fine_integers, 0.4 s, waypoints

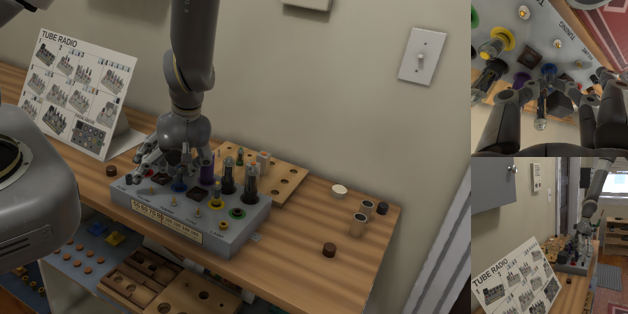R 461 179 104, 9 26 -96, -84 53 7, 14, tips 0 -19 175, 30 95 176, 0 18 178, -30 99 175. Base. Camera 53 -463 610, 57 63 -52, 77 -63 7
46124,17903,10397,-13957,25632,2807,1364,0,-1851,17549,3034,9469,17639,0,1843,17764,-3035,9865,17522,0,0,0

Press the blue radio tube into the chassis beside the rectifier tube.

46183,17963,9222,-13955,25660,2796,60,0,-207,16880,3034,9460,17647,0,-822,16591,-3034,9857,17529,9,0,-8
